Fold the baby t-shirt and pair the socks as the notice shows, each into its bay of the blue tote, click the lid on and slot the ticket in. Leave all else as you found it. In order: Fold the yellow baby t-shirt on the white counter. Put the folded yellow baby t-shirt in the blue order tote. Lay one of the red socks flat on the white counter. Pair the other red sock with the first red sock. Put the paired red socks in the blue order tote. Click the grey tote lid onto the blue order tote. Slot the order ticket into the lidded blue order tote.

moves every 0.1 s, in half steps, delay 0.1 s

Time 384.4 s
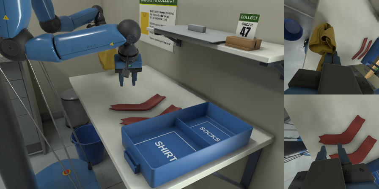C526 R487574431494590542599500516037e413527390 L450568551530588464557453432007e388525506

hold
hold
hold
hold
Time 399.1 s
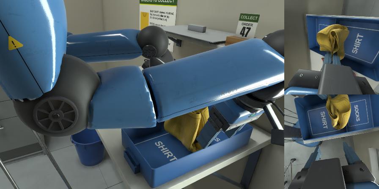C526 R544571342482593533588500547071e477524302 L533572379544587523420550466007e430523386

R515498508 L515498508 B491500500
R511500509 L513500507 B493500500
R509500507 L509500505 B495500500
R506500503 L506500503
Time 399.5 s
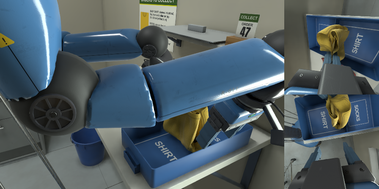C526 R543570342482593533588500547071e477523302 L533571379545587523420550466007e429522384

hold
hold
hold
hold
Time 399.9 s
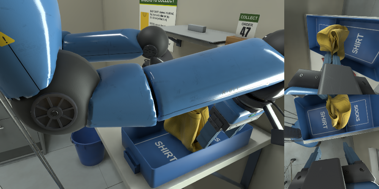C526 R544571342482593533588500547071e477523302 L533572379545587523420550466007e429522384

hold
hold
hold
hold
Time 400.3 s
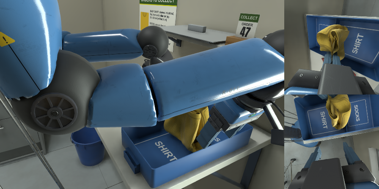C526 R544571342482593533588500547071e477523302 L533571379545587523420550466007e429522384

hold
L509502505
L517506508502502500500
L519506508
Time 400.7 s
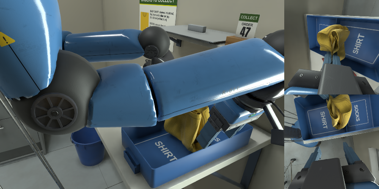C526 R544571342482593533588500547071e477523302 L534572379545587523420550466007e430522384

L517506506502502498500
L513506505
L511506505504500498500
L509506505
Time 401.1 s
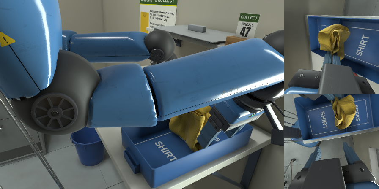C526 R544571342482593533588500547071e477523302 L538574381546586524420551468007e433521383

L506506503502502498500
L504506502
L502506500502502500500
L500504498
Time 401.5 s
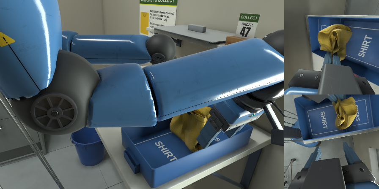C526 R544571342482593533588500547071e477523302 L539575381547585525421552469007e434520383

L496504498
L494504497
L491504495
L489504495502500498500
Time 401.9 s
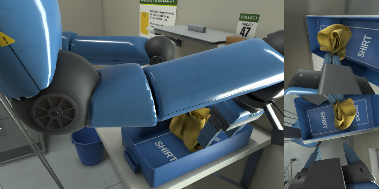C526 R544571342482593533588500547071e477523302 L538576381547585525420552470007e433520383

L487502493502500496500
L483502490501498494500
L481500488501498494500
L481502488
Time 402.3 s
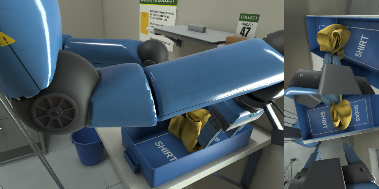C526 R544571342482593533588500547071e477523302 L535577379549583526422555469007e430522383

L483502490502498496500
L483504490502498496500
L483504490502498496500
L485504492501498494500
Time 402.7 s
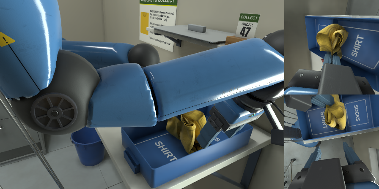C526 R544571342482593533588500547071e477523302 L531578377551581527424558469007e425523383

L483506490
L483508490502500496500
L485506492501498494500
L485508492501498494500
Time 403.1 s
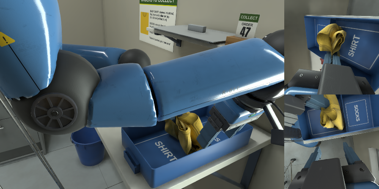C526 R544571342482593533588500547071e477523302 L528579375554579529427561469007e421524383

L485508492502498496500
L485510492502498496500
L485512492501498494500
L485514492
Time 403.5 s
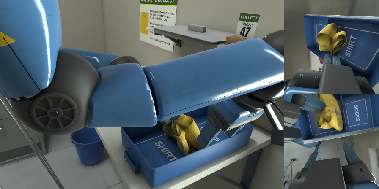C526 R544571342482593533588500547071e477523302 L524581373556577530430564468007e418525384

L487514491500500496500
L487514491499498494500
L487516491501498494500
L487516493502498496500
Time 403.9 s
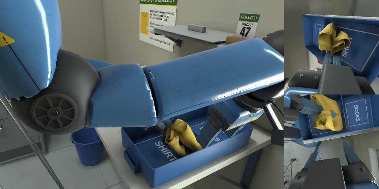C526 R544571342482593533588500547071e477523302 L522585371559575531433566467007e415525384

L489514493502498496500
L491514495
L491514495500500496500
L491514495500500496500
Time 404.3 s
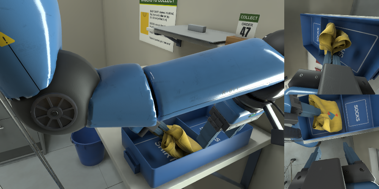C526 R544571342482593533588500547071e477523302 L519588370560573532435568467007e414525384

L492514497
L492514497500500498500
L494516497502498498500
L494516497502498498500
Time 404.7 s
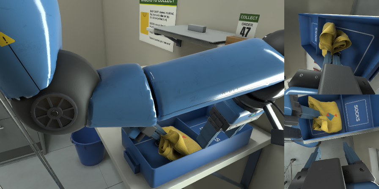C526 R544571342482593533588500547071e477523302 L517591369562572532436570467007e413525384

L496512496500500496500
L496508498500500498500
hold
hold
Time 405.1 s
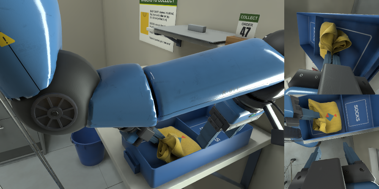C526 R544571342482593533588500547071e477523302 L517594369562571533438571467007e413525384

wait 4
L498504496
L493510495
L493512495
L493512495498500502500
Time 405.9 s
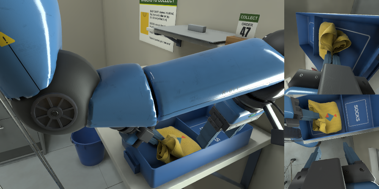C526 R544571342482593533588500547071e477523302 L516595368562571533437571467007e413525384

L496508496
L496504498498500502505
L498502498
L500500500500500500508
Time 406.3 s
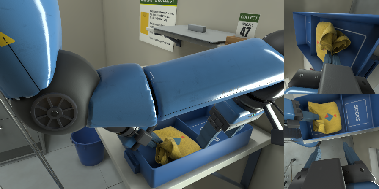C526 R544571342482593533588500547071e477523302 L515597367561572532436569466007e414525384

L500498500500500500500
L500498500500500502507
hold
L500498500498500502500
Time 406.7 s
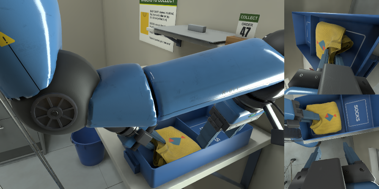C526 R544571342482593533588500547071e477523302 L515597367561573532436569466022e414525383

L496496498496500504500
L492494497495500507500
L489492495495500509500
L485490492495500509500
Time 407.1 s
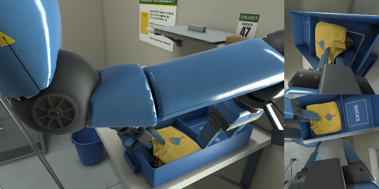C526 R544571342482593533588500547071e477523302 L514596367558575531434566465022e413525384

L481486490497500508500
L479484490497500510500
L481484490495500511500
L485482490495500509500
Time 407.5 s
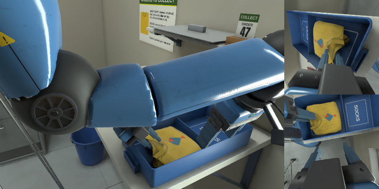C526 R544571342482593533588500547071e477523302 L510593365553580528429560463022e411526385

L489482493495500509500
L491482495495500509503
L496482498495500509500
L498482500495500509505
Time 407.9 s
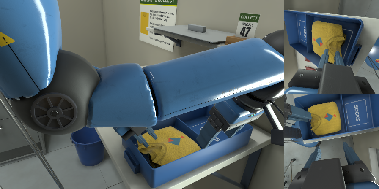C526 R544571342482593533588500547071e477523302 L507589363548584525425554461022e410526385

L500480500495500509500
L500478500497500508506
L500478502497498508500
L500478502497498508500
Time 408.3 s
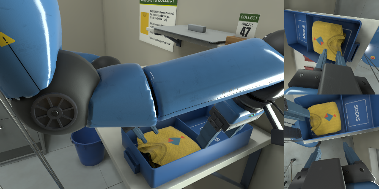C526 R544571342482593533588500547071e477523302 L507585363542588522422547459030e411526385

L500476502495500507500
L500476504495500507505
L500476504497500508500
L500474502497500508503
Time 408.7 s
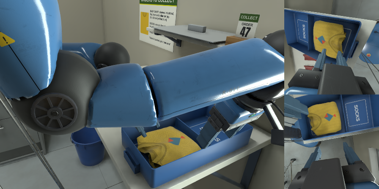C526 R544571342482593533588500547071e477523302 L507580364537591519420541457035e413526385

L500474504495500509500
L503472506495500509500
L503470506497500508500
L500474504497500508500
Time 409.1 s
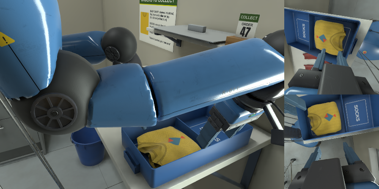C526 R544571342482593533588500547071e477523302 L508574365531594516417535456038e415525385

L500484502
L500494500498500502503
hold
hold
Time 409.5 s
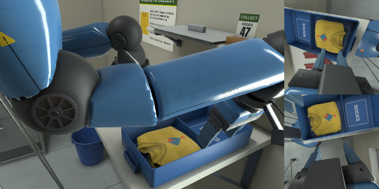C526 R544571342482593533588500547071e477523302 L508571365527595514416531456038e417525384

hold
hold
hold
hold
L515510506498498504504
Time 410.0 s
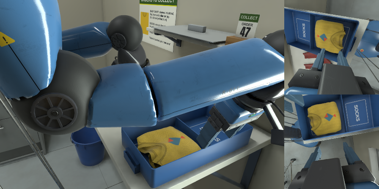C526 R544571342482593533588500547071e477523302 L508571365527595514416531456041e418525384

L530520513497498508509
L536524514495500511500
L534524512493500511505
L529522511493500509500
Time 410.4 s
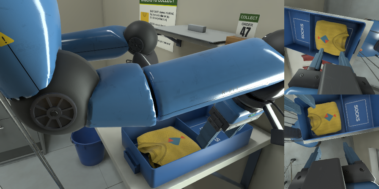C526 R544571342482593533588500547071e477523302 L514575367521597512414524454055e424523383

L527522511495500509505
L525522509495500509500
L523524509495500511505
L521524508495500511500
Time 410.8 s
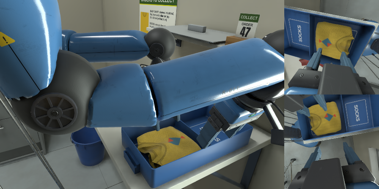C526 R544571342482593533588500547071e477523302 L520580370514599507413516453065e433520383

L519522508495500509505
L515522506493500509500
L513524505495500511504
L508524503495500511500
